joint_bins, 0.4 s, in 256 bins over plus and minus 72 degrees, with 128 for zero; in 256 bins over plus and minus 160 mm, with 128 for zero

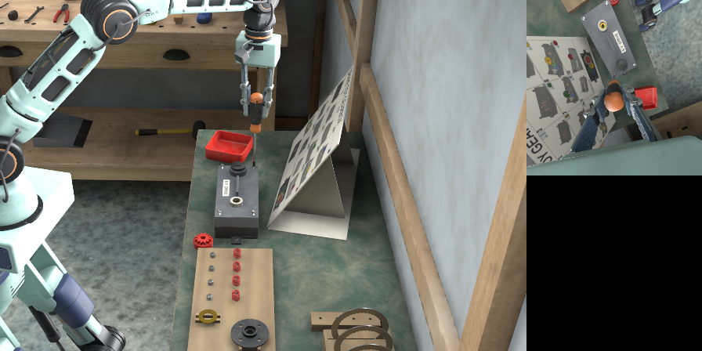R joints -38 41 10 58 -7 82 136, 479 413 240, -1 -1 -100, -100 -1 1, 32. Torso joints 366. Base. Camera 799 -1054 1051, -16 81 -56, 98 22 3

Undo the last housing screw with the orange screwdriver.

128 128 128 129 128 127 128 0 128 128 128 128
